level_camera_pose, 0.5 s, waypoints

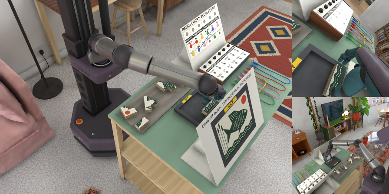R 312 908 756, 0 100 0, 70 0 72, 66, tips 15 6 124, 23 88 125, 6 87 125, -10 41 66, -22 39 59. Base. Camera 1725, 0 76 65, 100 -1 0
R578727439500600500570500572066t500500500i500500500m500500500r500500500l500500500 B500500500

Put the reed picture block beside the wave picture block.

R552728477500600500575500566042t500512500i500488500m500488500r501500500
